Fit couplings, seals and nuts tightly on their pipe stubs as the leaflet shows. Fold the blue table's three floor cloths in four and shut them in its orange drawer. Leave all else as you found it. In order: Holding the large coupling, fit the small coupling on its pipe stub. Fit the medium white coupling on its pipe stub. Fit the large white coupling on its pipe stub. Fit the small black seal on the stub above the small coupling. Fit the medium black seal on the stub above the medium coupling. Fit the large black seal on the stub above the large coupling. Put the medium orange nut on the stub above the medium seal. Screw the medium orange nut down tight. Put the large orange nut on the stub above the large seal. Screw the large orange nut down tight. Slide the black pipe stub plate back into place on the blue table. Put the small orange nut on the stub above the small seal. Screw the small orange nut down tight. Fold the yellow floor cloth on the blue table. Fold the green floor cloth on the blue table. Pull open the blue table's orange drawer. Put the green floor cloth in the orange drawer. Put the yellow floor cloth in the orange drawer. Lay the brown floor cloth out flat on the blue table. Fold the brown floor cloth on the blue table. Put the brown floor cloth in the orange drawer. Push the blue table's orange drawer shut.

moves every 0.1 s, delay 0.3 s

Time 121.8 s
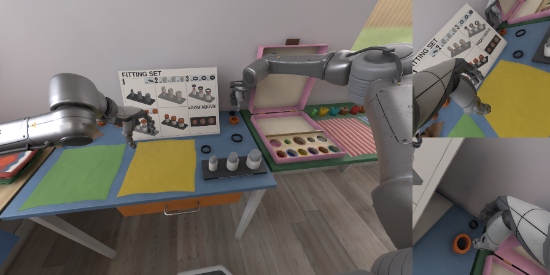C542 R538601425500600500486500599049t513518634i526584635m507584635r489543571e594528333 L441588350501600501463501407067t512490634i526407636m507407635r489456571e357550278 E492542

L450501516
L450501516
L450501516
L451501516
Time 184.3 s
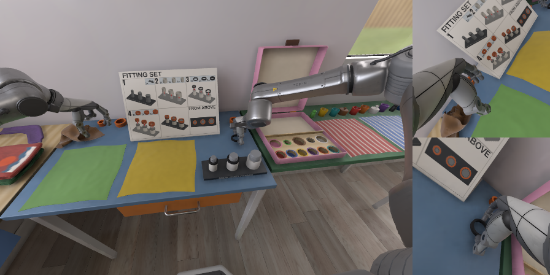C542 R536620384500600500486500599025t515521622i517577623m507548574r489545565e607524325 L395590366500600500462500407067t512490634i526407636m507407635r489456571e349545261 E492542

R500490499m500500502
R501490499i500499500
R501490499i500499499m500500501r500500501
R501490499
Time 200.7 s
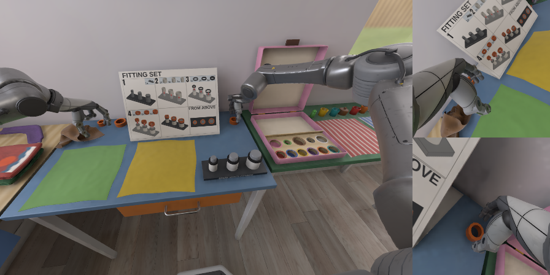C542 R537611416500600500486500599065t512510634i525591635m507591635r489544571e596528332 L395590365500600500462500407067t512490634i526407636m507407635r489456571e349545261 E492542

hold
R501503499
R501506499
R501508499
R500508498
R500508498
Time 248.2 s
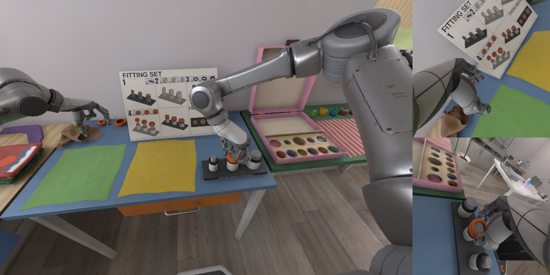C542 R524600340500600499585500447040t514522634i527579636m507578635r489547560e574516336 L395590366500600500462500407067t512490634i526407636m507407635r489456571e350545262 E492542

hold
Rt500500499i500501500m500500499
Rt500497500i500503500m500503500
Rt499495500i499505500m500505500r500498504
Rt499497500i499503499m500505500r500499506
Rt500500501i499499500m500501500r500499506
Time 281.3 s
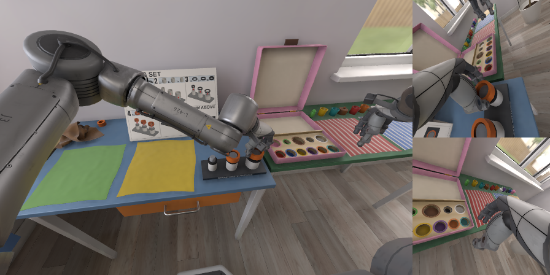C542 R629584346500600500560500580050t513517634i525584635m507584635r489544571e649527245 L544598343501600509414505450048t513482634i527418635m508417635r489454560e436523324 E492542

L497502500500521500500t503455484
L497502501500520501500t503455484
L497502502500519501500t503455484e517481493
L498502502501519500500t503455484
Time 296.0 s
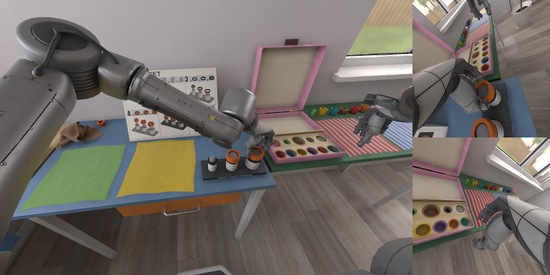C542 R629584346500600500560500580050t513517634i525584635m507584635r489544571e649527245 L544599343499600500410499456048t513482634i526418635m506418635r489454560e438519323 E492542

L498500499499531500500t504454484e489562516
L497500500499535500500t504454484
L497500499499543500500t504454484
L498500499499540500500t504455484
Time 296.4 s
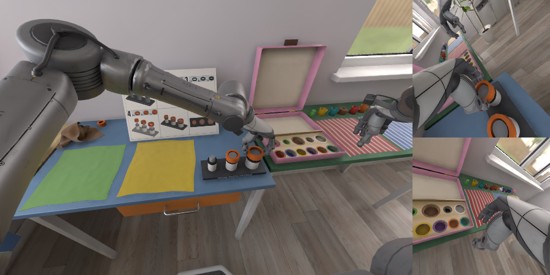C542 R629584346500600500560500580050t513517634i525584635m507584635r489544571e648527246 L543599343500600501400500500048t513482634i526418635m506418635r489454560e438519323 E492542

L498500499499523500500t504455484i497527493
Lt504455484
Lt504455484
Lt503455484
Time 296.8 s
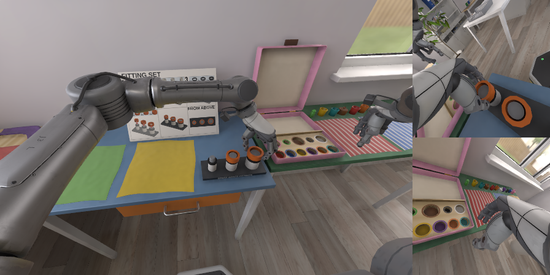C542 R629584346500600500560500580050t513517634i525584635m507584635r489544571e648527245 L543599343501600500414500551048t513482634i526418635m506418635r489454560e441540327 E492542

Lt501473494i498515497m500514496
Lt500497500i500501500m500501500
Lt500501500i500499500m500499500
hold
Lt500500499i500501500
Lt500501500i500500499m500500499
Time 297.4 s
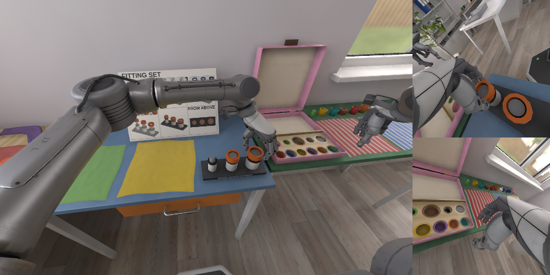C542 R629584346500600500560500580050t513517634i525584635m507584635r489544571e649527245 L544599343500600500415500553050t513483634i526417635m506417636r489454560e443542327 E492542

Lt499504500i500497500m500497500
Lt499504500i500495500m500495500r500502505
Lt500501500
Li500499500m500499500r500501507
L499498499500491500500t500498500i500502500m500502500r500501506
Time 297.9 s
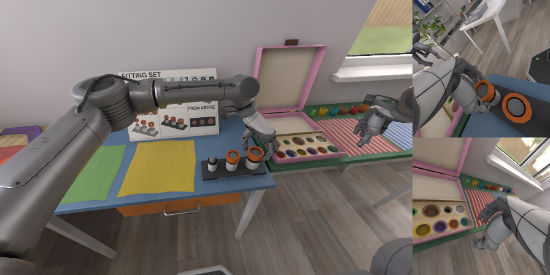C542 R629584346500600500560500580050t513517634i525584635m507584635r489544571e649527245 L543600343500600500415500553057t513486634i526413635m506413635r489454560e443542327 E492542

L499499499500471500500i499503500m500503500r500501505e481477498
L499499499501458500500r500501503
L499498498501459499500i500501500e491446491
L500498498500464499500i500501500
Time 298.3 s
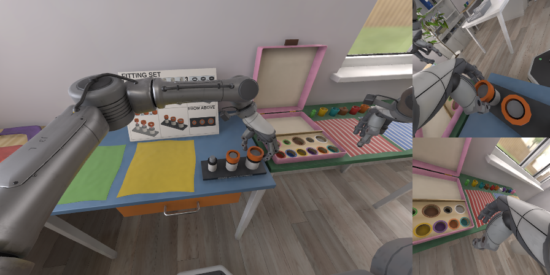C542 R629584346500600500560500580050t513517634i525584635m507584635r489544571e649527245 L543600343500600500410500544058t513486634i526412635m506412635r489456569e442541327 E492542

L499498498500467499500e503462490
L499499498500466499500e496500500
L499499498500465499500
L499500499501461499500
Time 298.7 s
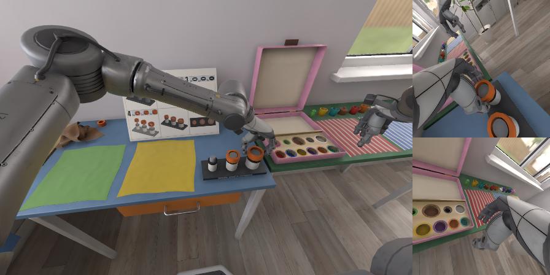C542 R629584346500600500560500580050t513517634i525584635m507584635r489544571e649527245 L543599343499600500401499489056t513486634i526413635m506413635r489457571e437521324 E492542

L500499499501455500500
L501499499501450500500
L501499499501449500500
L501499499501449500500e547492495
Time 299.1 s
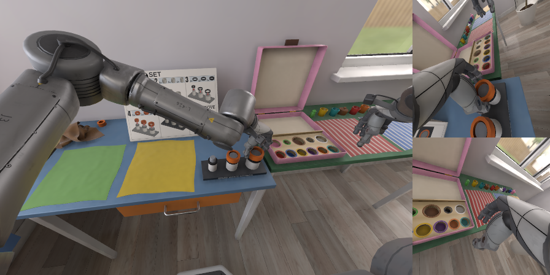C542 R629584346500600500560500580050t513517634i525584635m507584635r489544571e649527245 L543599343500600499420499440057t513486634i526413635m506413635r489457571e436523324 E492542

L500499499501448501500e552487491
L500498499501448502500
L500499499501448502500e553500488
L500499498501458502500t500498501
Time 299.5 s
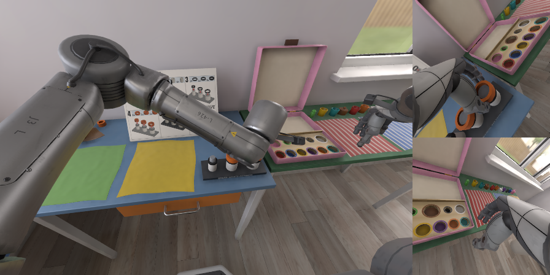C542 R629584346500600500560500580050t513517634i525584635m507584635r489544571e649527245 L544599343501600499482499402057t513486634i526413635m506413635r489457571e449524324 E492542

L500499498500477502500
L499499498500493501500
Lt500499500
L499499499t500500499i500503500m500503500
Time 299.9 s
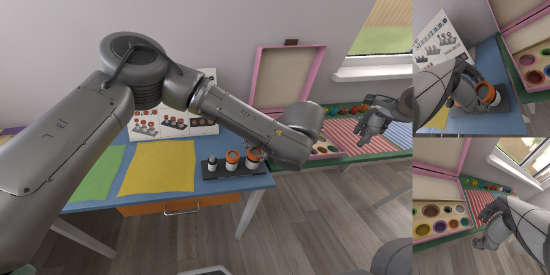C542 R629584346500600500560500580050t513517634i525584635m507584635r489544571e648527245 L544599343501600500545500411057t513486634i526413635m506413635r489457571e467523320 E492542

Li500507500m500507500
Li500509500m500510500
Lt500499500i500503500m500501500
Lt501482498i499505499m500506498r500500499
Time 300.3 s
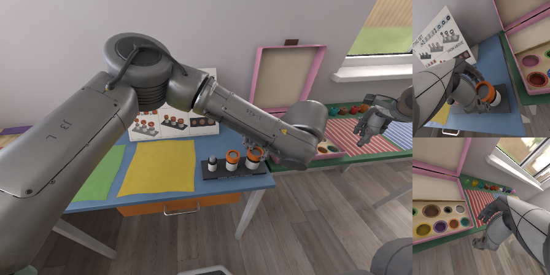C542 R629584346500600500560500580050t513517634i525584635m507584635r489544571e649527245 L544599343500600500547500412055t513486634i525415635m506415635r489457571e470523319 E492542

Lt503464492i498513497m500514495r500500497
Lt505452485i498521495m500522492
Lt505455485i498522494r500500497
L499499499t505453484i498525494m499525491r500500497
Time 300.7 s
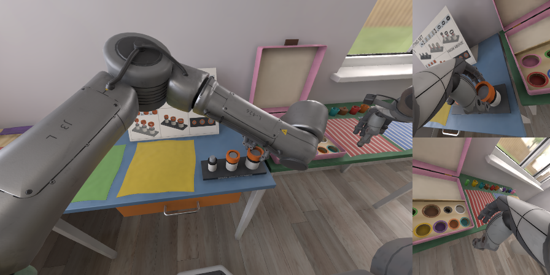C542 R629584346500600500560500580050t513517634i525584635m507584635r489544571e649527245 L544599343500600500547500412050t513484634i526418635m506418636r489457570e470523319 E492542

Lt505453484r500500497
Lt505453484r500499497
Lt505453483r500499497
L499499499500509500500t505453483r500499497
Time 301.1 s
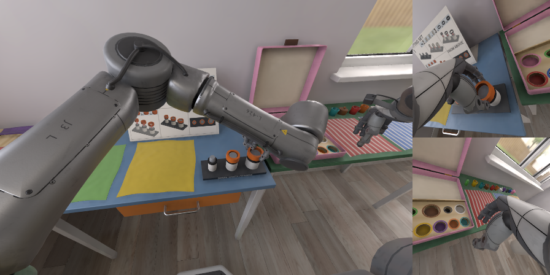C542 R629584346500600500560500580050t513517634i525584635m507584635r489544571e649527245 L544599343500600500547500412048t513482634i527419635m506418635r489457566e470523319 E492542

L499500499500529500500t505453483
L499500499500545500500t505453483r500499498e462497509
L498500499500551499500t505453483
L498500499500552499500t505453483r500498499e451504509
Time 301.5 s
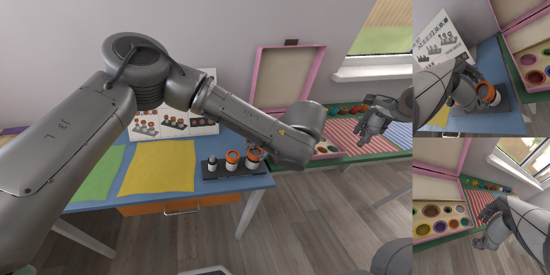C542 R629584346500600500560500580050t513517634i525584635m507584635r489544571e648527245 L544599343500600500538500408048t513482634i527419635m506418635r489456562e468523320 E492542

L498500499500552499500t505453484
L498501499500552500500t505454484e458505504
L497501499500552500500t505454484m500524491
L497500499499549499500t505455485i496524494e477493498
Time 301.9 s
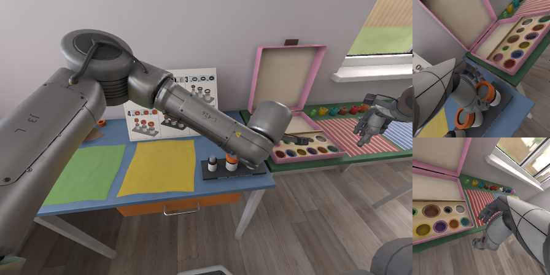C542 R629584346500600500560500580050t513517634i525584635m507584635r489544571e649527245 L544599343500600500467500406048t513482634i527419635m506418635r489454560e451522323 E492542

L497501499499542499500t504455485m500524492
L497501499499536499500t504455485e505475493
L497500500500533500500t504455485
L498500500500531500500t504456485e501511503
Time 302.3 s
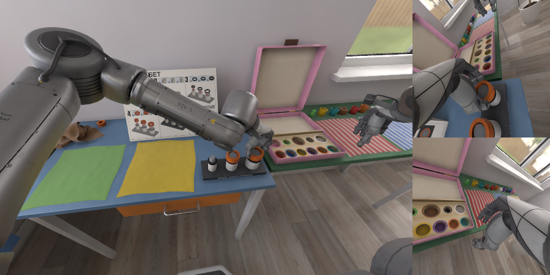C542 R629584346500600500560500580050t513517634i525584635m507584635r489544571e649527245 L544599343499600500413499451048t513482634i527419636m506418635r489453560e437522324 E492542

L498500500500531500500t504456485e491550513
L497501500499533500500t504455485e494568515
L497501500499540500500t504456485
L498500500499544500500t504456485
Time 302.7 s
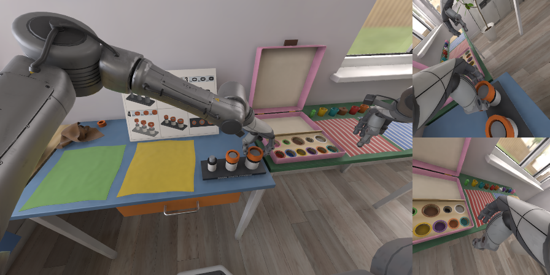C542 R629584346500600500560500580050t513517634i525584635m507584635r489544571e648527246 L543599343500600501400500496048t513482634i526419636m507418636r489453560e438517323 E492542

L498500499499531500500t504457485
Lt504456485
Lt504456485
Lt504456485
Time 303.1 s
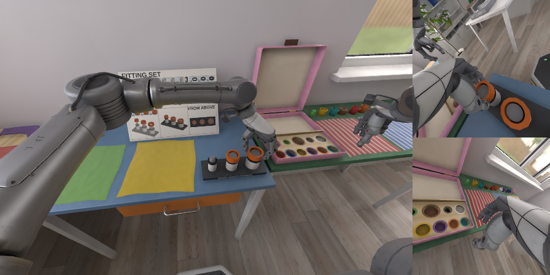C542 R629584346500600500560500580050t513517634i525584635m507584635r489544571e649527245 L543599343501600500413501549048t513482634i526418636m507418636r489453560e440540327 E492542

Lt503466491i497519496m500519494
Lt501488498i499506499m500507498
Lt500501500i500499500m500500501
Lm500499500
hold
Lt500501500i499500500
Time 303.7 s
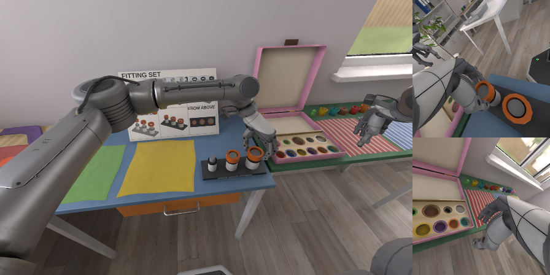C542 R629584346500600500560500580050t513517634i525584635m507584635r489544571e649527245 L543599343500600500415500553049t513482634i526418636m507417636r489453560e443543327 E492542

Lt500502500i500498500m500498500
Lt499506500i500495500m500495500r500501503
Lt500503500m500495499r500501506
Lt500499500i499498499m500498499r500501506
L499499499501497500500i499502500m500501500r500501506
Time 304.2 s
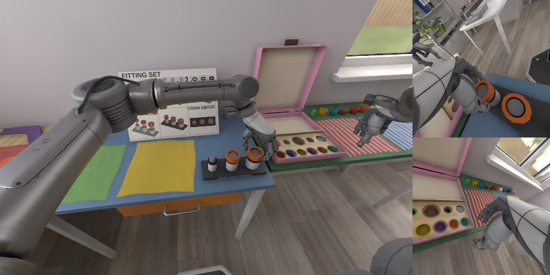C542 R629584346500600500560500580050t513517634i525584635m507584635r489544571e649527245 L543599343500600499415500553055t513485634i526414636m506413636r489453560e443543327 E492542

L500499499501479500500m500503500r500502504
L499499500501461500500r500502503
L499498498500457500500r500501502e484450493
L499498498500462499500
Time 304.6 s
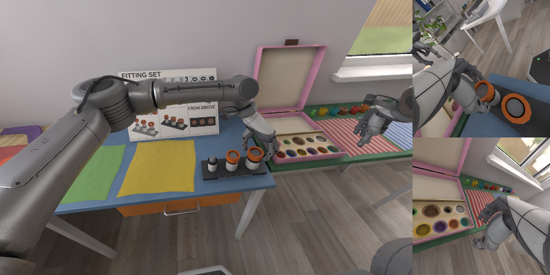C542 R629584346500600500560500580050t513517634i525584635m507584635r489544571e649527245 L543600343500600500413500549058t513486634i525412636m506411635r489455568e442542327 E492542

L500498499501465499500e506448488
L499499498500466499500
L499499497500466499500
L499500498501464499500
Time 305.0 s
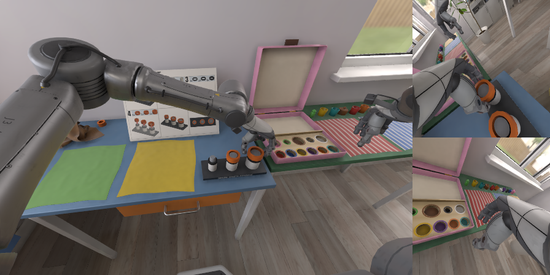C542 R629584346500600500560500580050t513517634i525584635m507584635r489544571e649527245 L543600344499600500400499493057t513486634i525413636m506413635r489457571e436525325 E492542

L499499499501459499500
L500499499501452499500e520510503
L501499499501449500500
L502499498501448500500
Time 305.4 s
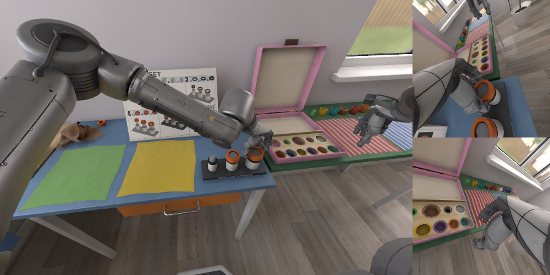C542 R629584346500600500560500580050t513517634i525584635m507584635r489544571e649527245 L543600343499600500417499445057t513486634i525413636m506413635r489457571e437519323 E492542

L501498499500449501500e549496494
L499499499500449501500
L500499499500448502500t500499500e552500489
L500499499501451502500
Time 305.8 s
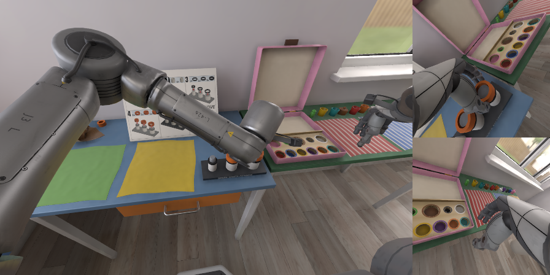C542 R629584346500600500560500580050t513517634i525584635m507584635r489544571e649527245 L544599343501600499475500403057t513486634i525413636m506413635r489457571e448522324 E492542

L500499498501469502500
L499499498500488502500t500498500
Lt500498500
Lt500499500i500502500m500502500
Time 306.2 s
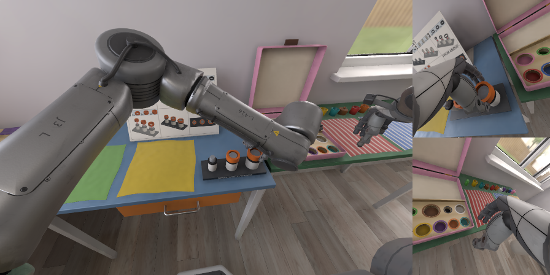C542 R629584346500600500560500580050t513517634i525584635m507584635r489544571e648527245 L544599344501600500543500410057t513486634i525413636m506413635r489457571e467522320 E492542

Li500505500m500505500
Li500508500m500508500
Lm500510500
Lt500492499i500504499m500503499
